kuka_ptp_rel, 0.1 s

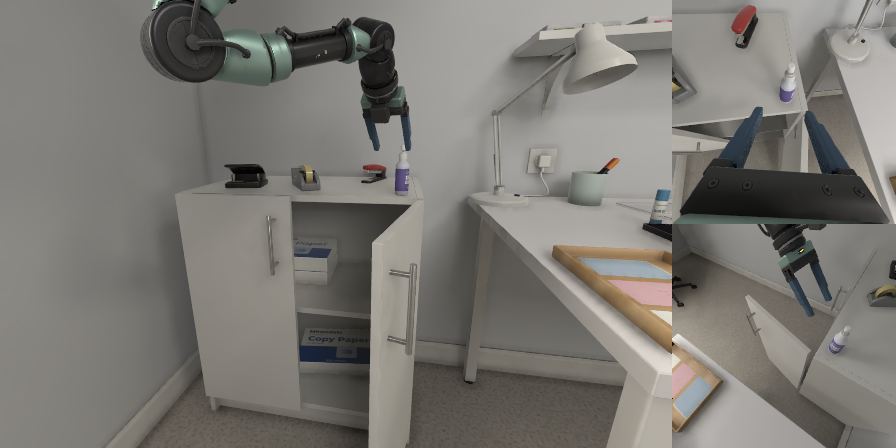R joints 57 -28 -17 132 15 -68 146, 385 -137 932, 67 -15 -73, -21 -98 1, 62. Torso joints 720. Camera -371 -158 956, 94 19 -27, 20 -98 -1

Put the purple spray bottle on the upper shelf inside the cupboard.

PTP_REL {A1 0.05, A2 1.81, A3 -0.83, A4 -1.06, A5 -0.45, A6 -0.40, A7 1.19}
